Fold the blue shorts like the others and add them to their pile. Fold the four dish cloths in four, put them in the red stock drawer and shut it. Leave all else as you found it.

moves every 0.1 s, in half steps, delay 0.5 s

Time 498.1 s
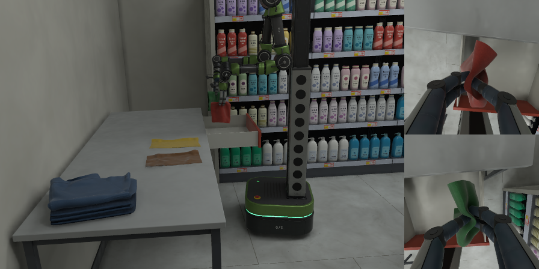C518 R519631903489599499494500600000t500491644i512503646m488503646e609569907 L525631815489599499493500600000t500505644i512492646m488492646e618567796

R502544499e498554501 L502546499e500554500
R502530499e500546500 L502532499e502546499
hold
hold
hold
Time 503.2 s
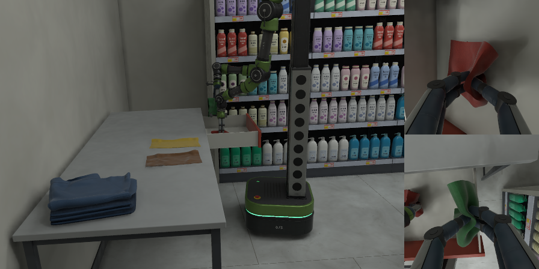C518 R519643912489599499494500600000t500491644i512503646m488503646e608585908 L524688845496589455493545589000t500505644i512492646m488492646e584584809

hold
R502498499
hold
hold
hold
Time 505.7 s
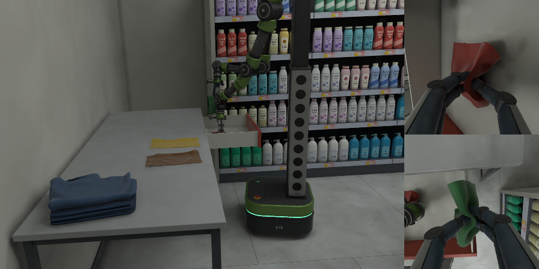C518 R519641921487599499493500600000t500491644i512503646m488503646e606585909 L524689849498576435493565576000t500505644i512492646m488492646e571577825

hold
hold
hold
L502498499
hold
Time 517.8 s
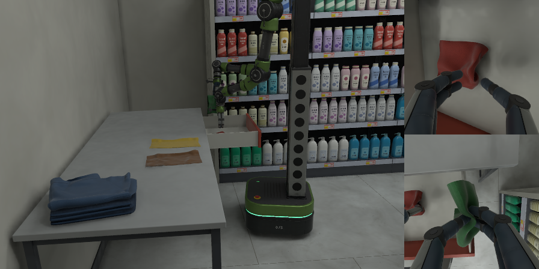C518 R518640923487599499493500600000t500491644i512503646m488503646e606585910 L525680857497596471493529595027t500522644i512478646m488477646e587584806

Lt500496499i500503499m500503499
L503502495t500489496i500509497m500509497
Lt500500501i500501500m500502500
Lt500502501i500499501
hold
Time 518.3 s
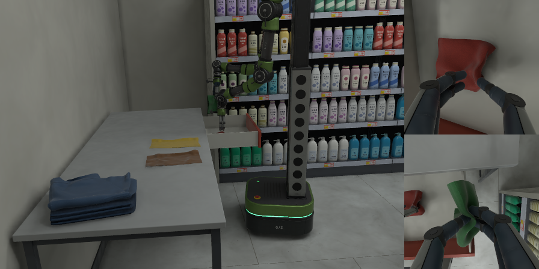C518 R518640922487599499493500600000t500491644i512503646m488503646e606585910 L526683852496598478493522597017t500517645i512484647m488482647e591585802

hold
hold
L502500499i500499500
L503502501
L503504503502500499500
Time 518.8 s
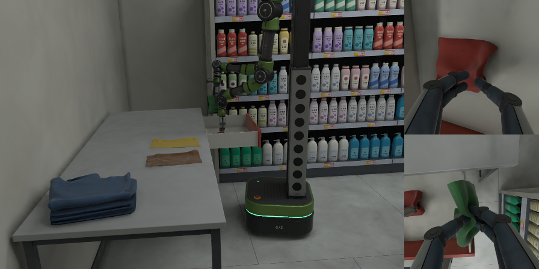C518 R518640923487599499493500600000t500491644i512503646m488503646e605585910 L526683852496598478493521597012t500515645i512486646m488486646e592585802

L501506504
L502508506503500501500
L502510506503500501500
L503512508
L503512508
L503512508503500501500
L502512506
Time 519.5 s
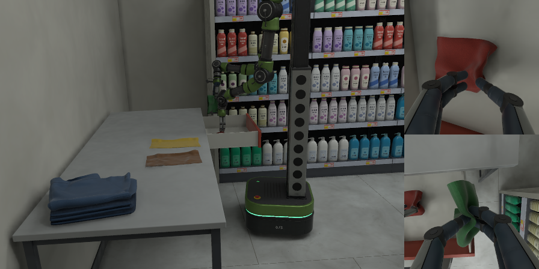C518 R518640923487599499493500600000t500491644i512503646m488503646e606585910 L526684852496598479493521598013t500516645i512485647m488486646e591585802

L502510506504500501500
L501510508
L501512508
L501512508502500499500
L503512508
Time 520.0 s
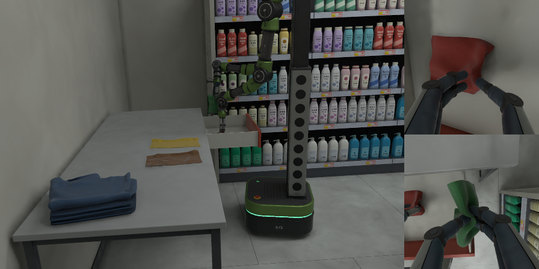C518 R518640923487599499493500600000t500491644i512503646m488503646e606585910 L526687854496598480493519598013t500516645i512485647m488486646e590585803

L501510508503500501500
L501510508504502501500
L501510508
L501510508
L502512506503500501500
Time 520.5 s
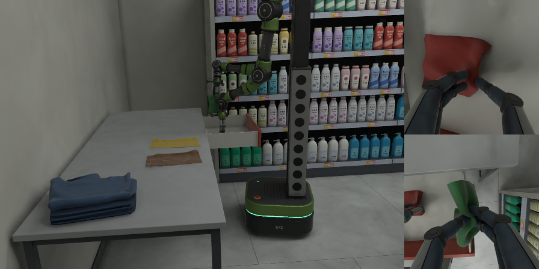C518 R518640923487599499493500600000t500491644i512503646m488503646e606585910 L526689856496598482493518598013t500516645i512485647m488486646e588585805

L502512506
L502512506
L499512504502500499500
L501514502502500499500
L501514502
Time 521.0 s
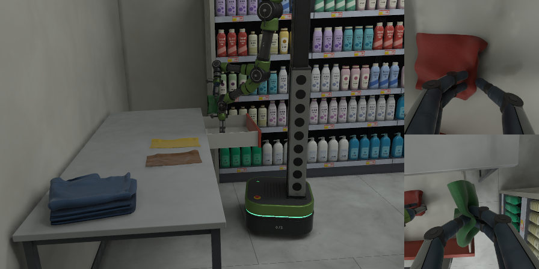C518 R518640923487599499493500600000t500491644i512503646m488503646e606585910 L526692858496599484493516599013t500516645i512485647m488486646e586584807

L503514501
L502510499
L502508499
L502498499
Lt500501501m500500501
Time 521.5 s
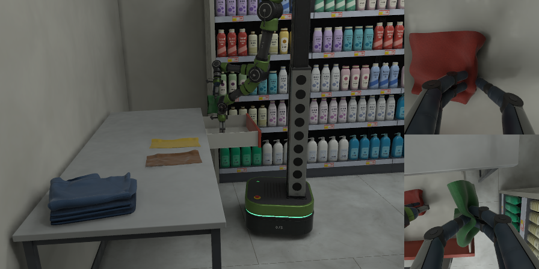C518 R518640923487599499493500600000t500491644i512503646m488503646e606585910 L526695859496599485493515599013t500516645i512485647m488485646e583584808

hold
hold
hold
hold
hold
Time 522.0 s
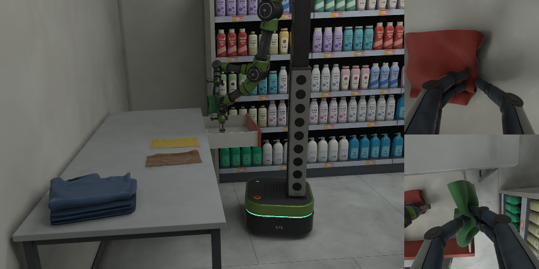C518 R519640923487599499493500600000t500491644i512503646m488503646e605585910 L526696859496599485493515599013t500515645i512485647m488485646e583583809

Lm500501500
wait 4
R502498499502500499500 L501492497502500499500t500500499
R502498499504500501500 L501484497
R503498501508500499500 L501472497504500501500
R503498501511500501500 L503460497
R501500504513500500500 L503450497504500501500
R502500506517502501500 L501442497507500502500t500503501i500498500m500497500
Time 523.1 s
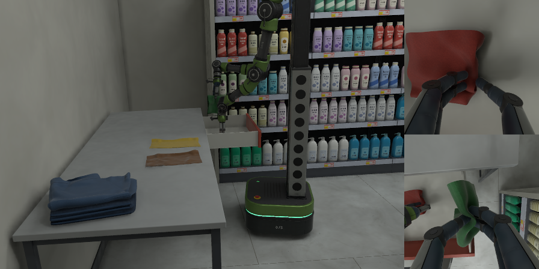C518 R519640923487599499493500600000t500491644i512503646m488503646e606585910 L526695859496599485493514599014t500516646i512485647m488485647e583584809

R502502506519502500500 L501436491508504504500
R504504507523502501500 L503432482508508506500t500504501i500496500m500495500
R504506505525502500500 L502430468506512506500t500503500i500496500
R504508507525502500500 L501430453507516508500t500503500i500496500m500497500
R502508506525502500500 L500432437507516508500t500504500i500496500m500496500
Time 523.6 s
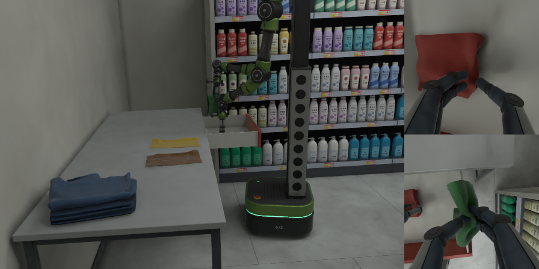C518 R518640924487599507493492599000t500491644i512503646m488503646e606585909 L526687859495599488493511599014t500516645i512485647m488485647e589585804

R502510506525502500500 L501436426507516508500
R502510506525500500500 L501442420507516508500t500504500i500496500m500496500
R502512506525500500500 L501448420505516509500
R502512506525502500500 L501452420503516509500t500504500i500495500m500496500
R502514506525502500500 L502456423501516510500i500497500
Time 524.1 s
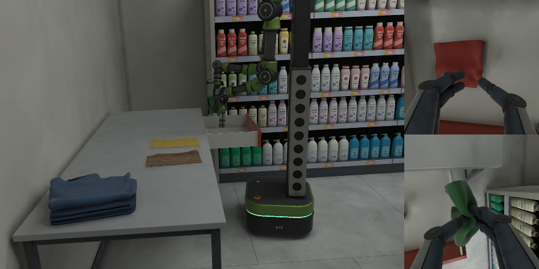C518 R519642926487596524495476597000t500491644i512503646m488503646e609585908 L526673852490599495501506600024t500521646i512480647m488480647e600586796

R501518504525502500500 L502462423499516509500t500504500i500495500m500495500
R501522504525502500500 L504464423497516509500i500497500m500497500
R501526504525502498500 L503466421495518510500t500504500i500496500m500496500
R501532504525502498500 L505468420495518510500
R501536504525502498500 L504470418496518512500t500504500i500496500m500496500
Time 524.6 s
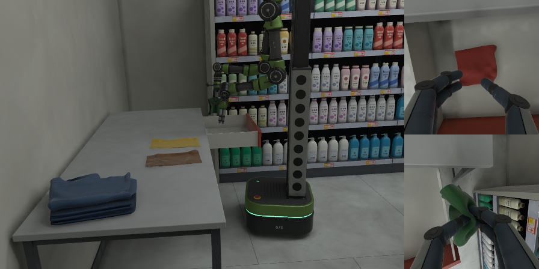C518 R519644927488591541496459591000t500491644i512503646m488503646e610585907 L526663836483599500512502599035t500527646i512474647m488475647e612585792

R503538503525502498500 L506474418495516510500
R503538501523500499500 L505478420495516510500t500504500i500496500m500496500
R501536502521500499500 L505482427495514510500
R501532502517500501500 L504486437494512508500t500503500i500497500m500497500
R501528502515500499500 L506490448496510506500m500497500
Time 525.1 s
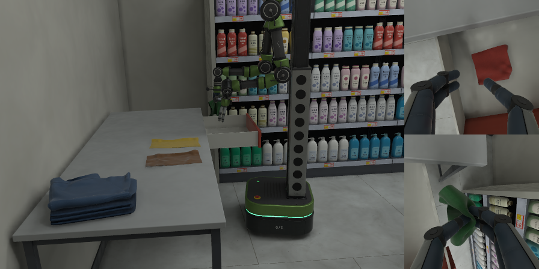C518 R519650929490582556497443582000t500491644i512503646m488503646e610585906 L526656820476597501524505597044t500531646i512470647m488470647e619583795

R503522501511500501500 L503492459497508505500t500502500i500498500
R501516502508500499500 L504494467
R502510499 L502498480499502503500
hold
hold
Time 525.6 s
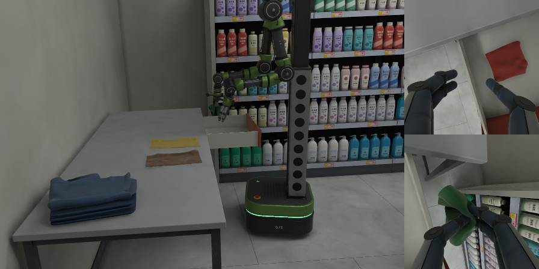C518 R519657929491573567497432573000t500491644i512503646m488503646e608585906 L527652805470595501533510594052t500535646i512466647m488466647e622583800

L502498499
hold
hold
hold
hold
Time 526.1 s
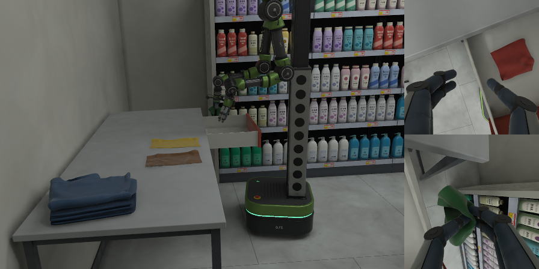C518 R519660929491571570496430571000t500491644i512503646m488503646e607585905 L527652801468595501535511593055t500537646i512465647m488464647e622583801

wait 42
R501502497
R502504493
R502510487
R503514482
R503518478
R503520472
R504520463
R505518458
R503514453
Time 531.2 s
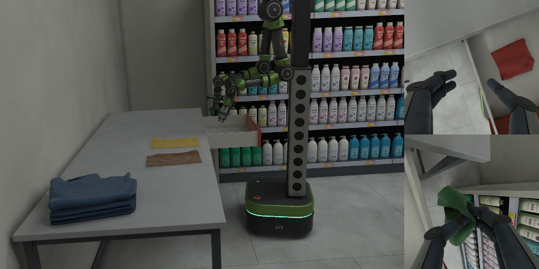C518 R519661928491571570497430571000t500491644i512503646m488503646e606585905 L527652801468595500535511593055t500537646i512465647m488464647e622583801

R504512450498500501500
R506512448
R506512448496500499500
R506514449
R504516450496500499500
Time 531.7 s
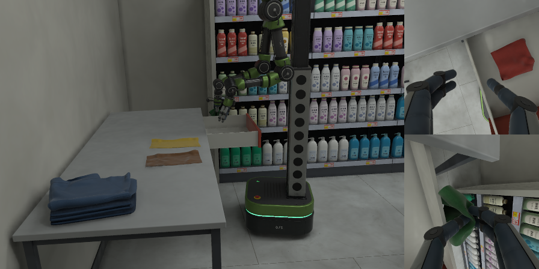C518 R519665922491571570496429571000t500491644i512503646m488503646e605585904 L527652801468595500535511593055t500537646i512465647m488464647e622583801

R504518456496500499500
R504518461494500500500
R504518467
R504518473
R502514480
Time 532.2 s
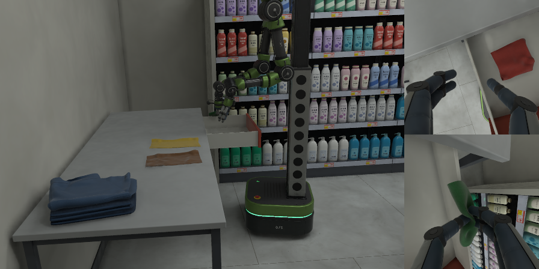C518 R520668911491572569496431572000t500491644i512503646m488503646e603585903 L527652801468595500535511593055t500537646i512465647m488464647e622583801

R504510486
R501504491498500501500
hold
hold
hold
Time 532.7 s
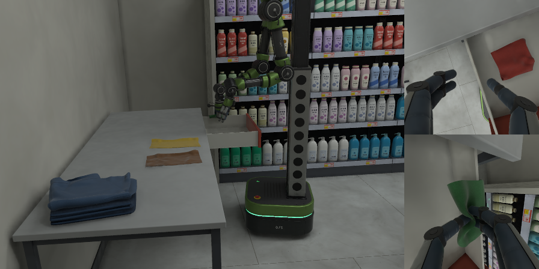C518 R521672904491574567496433574000t500491644i512503646m488503646e601584901 L527652801468595500535511593055t500537646i512465647m488464647e622583801

hold
hold
R503500501
R501500502
hold
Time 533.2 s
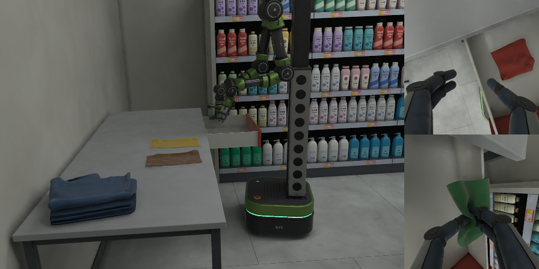C518 R521673902491574566496433574000t500491644i512503646m488503646e600584901 L527652801468595500535511593055t500537646i512465647m488464647e622583801

hold
hold
hold
hold
hold
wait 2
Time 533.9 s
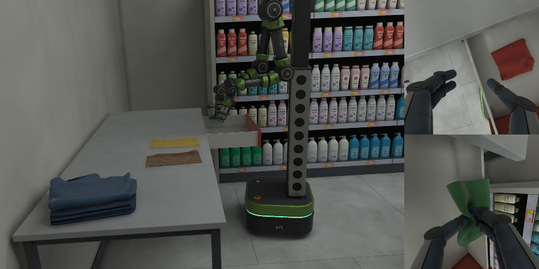C518 R520673902491574566496433574000t500491644i512503646m488503646e600584901 L527652801468595500535511593055t500537646i512465647m488464647e622583801

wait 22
R502502499
R503504497
R504510492
R503512489
R503518484498500501500
R502522480
R503526478
R504528475497500499500
R504530473496500499500
R503532472494500500500
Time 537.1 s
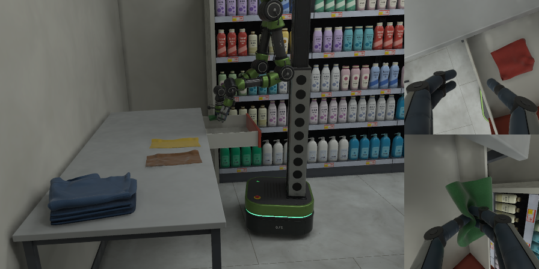C518 R521675901491574566496433574000t500491644i512503646m488503646e599584900 L527652801468595500535511593055t500537646i512465647m488464647e622583801

R503534472492500501500
R503532472492500501500
R504532473491500499500
R503530472491500499500
R503528470489500499500
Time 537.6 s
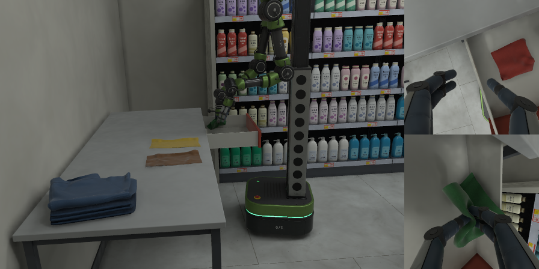C518 R521681895492576565496435576000t500491644i512503646m488503646e595583898 L527652801468595500535511593055t500537646i512465647m488464647e622583801

R504526469489500499500
R504522469487500500500
R506518473489500499500
R503514476490500501500
R501512478492498501500
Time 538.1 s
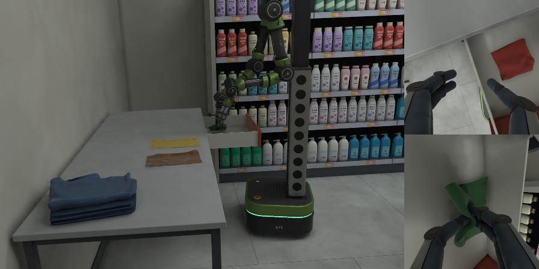C518 R521688889492579560496439579000t500491644i512503646m488503646e590581895 L527652801468595500535511593055t500537646i512465647m488464647e622583801

R503510482494498500500
R504506486496500499500
hold
hold
hold
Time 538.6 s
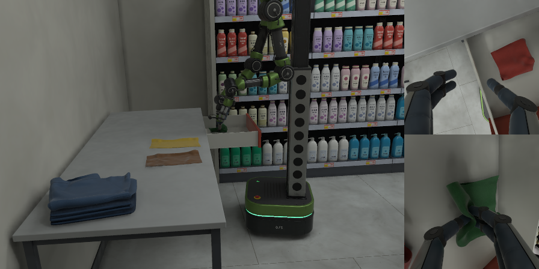C518 R522692884492583554496445583000t500491644i512503646m488503646e587580893 L527652801468595500535511593055t500537646i512465647m488464647e622583801

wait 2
R501500502498500501500t500523487i500481490m500482490
Rt500513494i500492495m500492495
R502500499t500499500i500506500m500506500
R501500497497500499500t500496502i500509501m500508501
R503498495t500489502i500514501m500514501
R503496495496500499500t500492502i500510501m500509501
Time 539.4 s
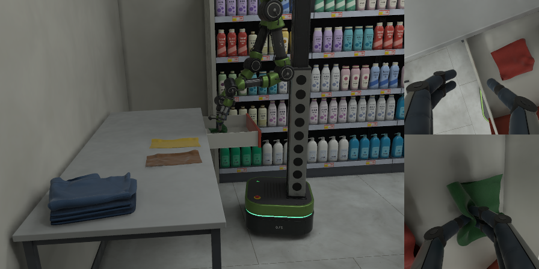C518 R522693882492585553496447585000t500491644i512503646m488503646e586580893 L527652801468595501535511593055t500537646i512465647m488464647e622583801

R502496493t500491500i500510500m500510500
R503496495t500498500i500503500m500503500
R502496493498500501500t500494500i500505500m500506500
R502496493t500497500m500503500
R502494493496500501500t500493500i500506500m500507500
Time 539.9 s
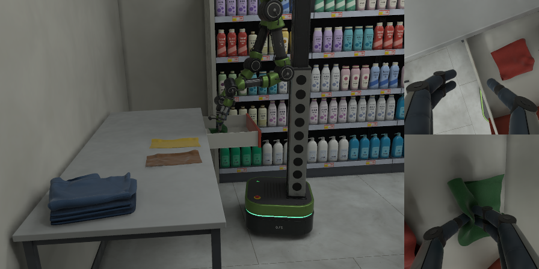C518 R522693881493585552496448585010t500485646i512513647m488513647e586580893 L527652801468595501535511593055t500537646i512465647m488464647e622583801

R502494493t500497500i500503500m500503500
R504494492496500499500t500494500i500506500m500507500
R504494492
R503494489m500504500
R501494485
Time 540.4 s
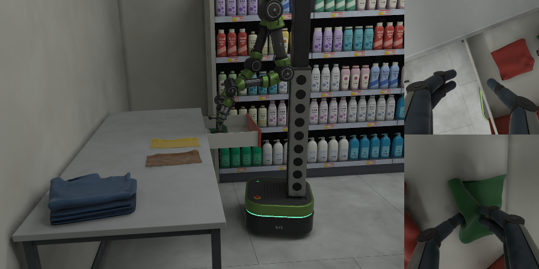C518 R522692880492586550496450586026t500478646i512521647m488521647e587580893 L527652801468595501535511593055t500537646i512465647m488464647e622583801

R503488482496500499500
R503480482492500501500
R503474489485500499500
R503468497480498498500t500504500i500497500m500496500
R502466506476498497500t500506498i500495498m500496499
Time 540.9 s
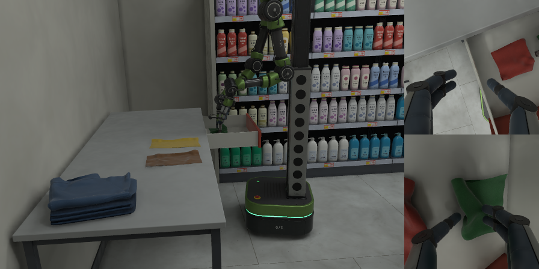C518 R522691878493587548495451587038t500472646i512527647m488528647e588580893 L527652801468595500535511593055t500537646i512465647m488464647e622583801

R500466513472498499500t500504500i500496500m500497500
R499472517470500499500t500505500i500495500m500495500
R499478517470500499500
Rt500503499i500497499m500497499
R500492506489500499500t500512496i500490497m500491497
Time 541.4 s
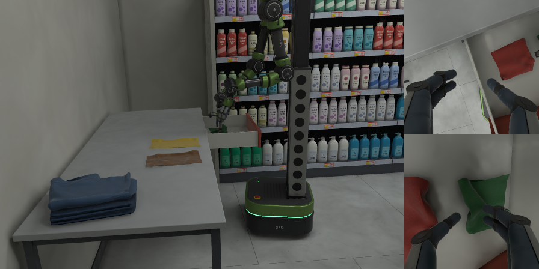C518 R522687875493591541495459591036t500473646i512526647m488527647e593582897 L527652801468595501535511593055t500537646i512465647m488464647e622583801

Rt500501500i500499500m500499500
Rt500498501m500500501
R502500499
hold
R504496499498500501500m500501500 L501500504500502500500
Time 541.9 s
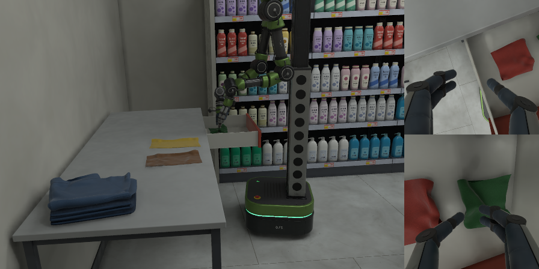C518 R522682877494597523494476597024t500479645i512521646m488521646e598584901 L527652801468595500535511593055t500537646i512465647m488464647e622583801

R507490496t500499500i500501500 L499500509499504498500
R511478494494498500500t500498500i500502500m500502500 L496502518499506498500
R515468493491498499500 L492502526499510498500
R514454497487500500500t500497500i500504500m500503500 L491504537499512496500
R514442504486504503500t500497500i500503500m500503500 L490506546499516496500
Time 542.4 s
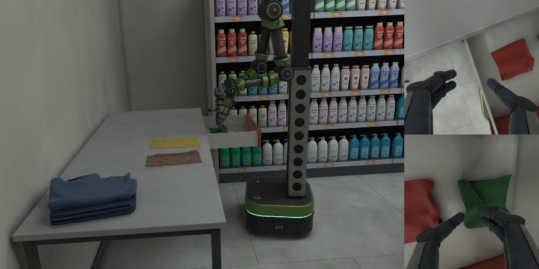C518 R522682877494597522494477597023t500479645i512520647m488520647e599584901 L527652801468595500535511593055t500537646i512465647m488464647e622583801

R510432518485510505500t500495500i500505500m500505500 L489506556498518494500
R504426537485516507500 L489506567498522494500
R498430556486522509500t500495500i500505500m500505500 L491506575498524494500
R490438571491528509500t500497500 L492506578498524494500
R489450580494532508500t500497500i500503500m500503500 L497506579500524494500
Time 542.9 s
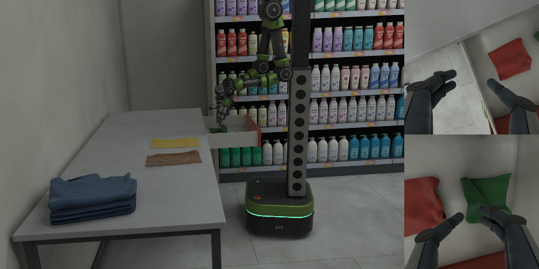C518 R524677876494598517493483598028t500477645i512522647m488522647e605585903 L525652806470595502541511591055t500537646i512465647m488464647e619583799

R487462582497536505500i500502500m500502500 L499504578498524494500
R491472581499538503500t500498500i500502500m500502500 L503502579498522494500
R494478578498540501500 L505502578498522494500
R498482575497540499500t500498500i500502500m500502500 L510502579498522494500
R501484571497540499500 L511500578498522494500
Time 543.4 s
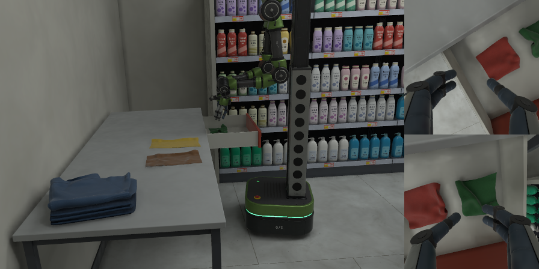C518 R524663885490599508508492599040t500471645i512528647m488528647e615586906 L523654820475597504555511583055t500537646i512465647m488464647e611585795

R503486571497540497500t500498500i500502500m500502500 L516500579496522495500
R504488570497540497500t500499500 L520500578496522495500
R506490568497540497500t500499500 L522500577496522495500
R510490566497540499500t500499500i500501500m500501500 L525498576496520495500
R511490566497540499500i500501500m500501500 L527496575496520495500
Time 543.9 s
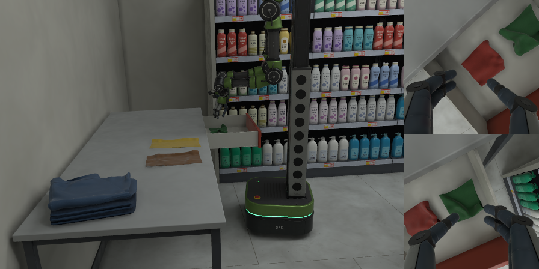C518 R522658902492599508534495594045t500468645i512531647m488531647e617586906 L523655836480598506568510573055t500537646i512465647m488464647e604585795

R513490565497540499500t500499500 L531496574497520497500
R513492565497540497500t500499500i500502500m500502500 L535496573497520497500
R515494564495540497500t500499500i500501500 L537496572497520497500
R515494564496540499500t500498500i500502500 L541496571496520495500
R517494564496540499500i500501500 L542496568497520497500
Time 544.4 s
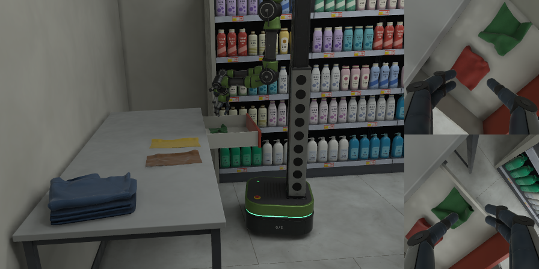C518 R523656916496600507559497580048t500467645i512532647m488532647e618586905 L527655852484599505578510562055t500537646i512465647m488464647e597586798

R519494563496540499500m500501500 L545496565497518497500
R521494563496540499500i500501500 L547494564497518497500
R522494558496538499500 L547494560497518497500
R520496552497534499500 L546494554497516497500
R518496547497530499500t500499500i500501500m500501500 L541494546497514497500
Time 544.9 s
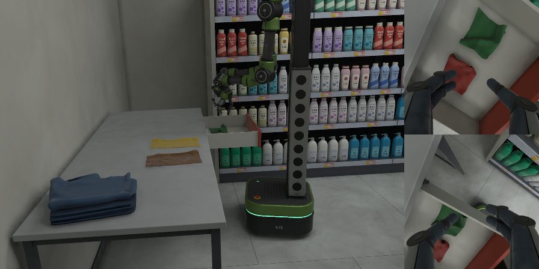C518 R525654929499600505580498560051t500465645i512534647m488534647e619586905 L534654868487599504586509550055t500537646i512465647m488464647e592585803

R517496539498526501500 L535496537497512499500
R515498531498522501500 L529496530497510499500
R512498523498516501500 L524496521
R509498514500510500500 L517496513500506500500
R504498507500506500500
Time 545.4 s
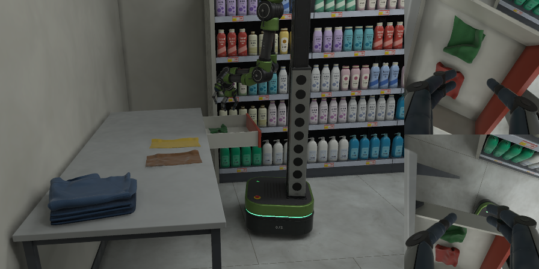C518 R529654942500600501593499537053t500464645i512534647m488534647e619586904 L543654880489599503592509538055t500537646i512465647m488464647e589584808

L503498503500502500500
hold
L502500499
hold
hold
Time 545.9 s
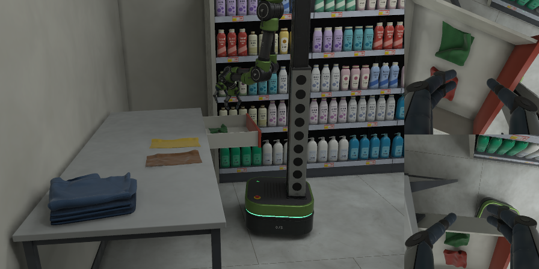C518 R531653948500600499597500525054t500464645i512535647m488535647e619586904 L548653886490599502594509532055t500537646i512465647m488464647e588584810

hold
hold
R501498497
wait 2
R501494497 L501494497
R501482497e500484500 L501482497e500484500
